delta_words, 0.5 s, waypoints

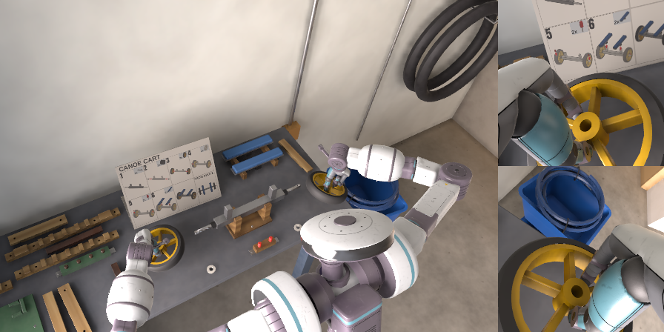R 502 1656 1245, -28 93 -22, 80 36 48, 14, tips 20 34 153, 23 82 154, 9 56 78. L -247 1676 909, 32 93 15, 55 -6 -83, 13, tips 18 -35 153, 26 -81 155, 9 -56 78. Base. Camera 1758, 6 77 63, 100 -8 0

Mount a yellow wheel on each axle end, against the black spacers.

R right 12 up 47 away 1 tipnear 14 cw 3 tipleft 17 close 14t508542482i507458481m500500500 L right 20 up 22 away 16 tipaway 9 ccw 3 tipright 20 close 13t510457482i506544479m500500501 B500500500
